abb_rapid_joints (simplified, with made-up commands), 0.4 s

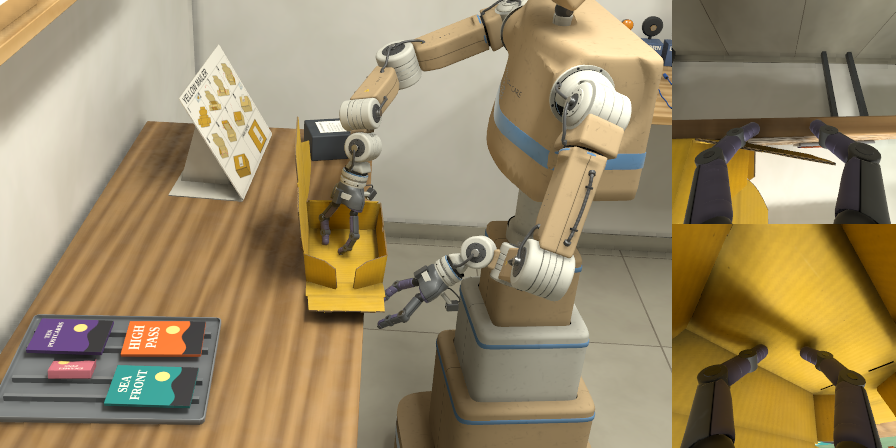R joints 70 3 -96 66 -57 -23 18, 452 -34 19, 26 19 -95, -61 79 -1, 37, tips 0 -27 146, 0 26 146. L joints 24 33 -102 104 69 -53 -55, 366 203 -4, 78 -3 -62, 4 100 1, 59, tips 0 39 146, 0 -37 147. Torso joints 557. Base. Camera 597 1700 1048, -7 -87 -49, -100 7 3
T_ROB_R: MoveAbsJ [69.8,3.4,-96.0,66.4,-56.6,-23.4,18.2], v10, fine, tool0;
T_ROB_R: g_MoveTo 36.8;
T_ROB_R: Set_thumb [0.0,-27.0,145.9];
T_ROB_R: Set_index [0.0,26.5,145.8];
T_ROB_L: MoveAbsJ [24.5,33.2,-102.1,103.9,69.4,-53.1,-55.3], v10, fine, tool0;
T_ROB_L: g_MoveTo 58.8;
T_ROB_L: Set_thumb [0.0,38.7,146.2];
T_ROB_L: Set_index [0.0,-36.7,146.8];
Set_torso [556.8];
Set_base [0.0,0.0,0.0];

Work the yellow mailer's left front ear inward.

T_ROB_R: MoveAbsJ [68.8,3.3,-96.7,65.0,-55.4,-22.7,16.8], v20, fine, tool0;
T_ROB_R: g_MoveTo 64.3;
T_ROB_R: Set_thumb [0.0,-38.0,148.5];
T_ROB_R: Set_index [0.0,42.7,149.3];
T_ROB_L: MoveAbsJ [33.9,44.6,-100.6,118.4,45.2,-56.0,-41.4], v150, fine, tool0;
T_ROB_L: g_MoveTo 60.4;
T_ROB_L: Set_thumb [0.0,38.8,146.2];
T_ROB_L: Set_index [0.0,-38.0,147.1];
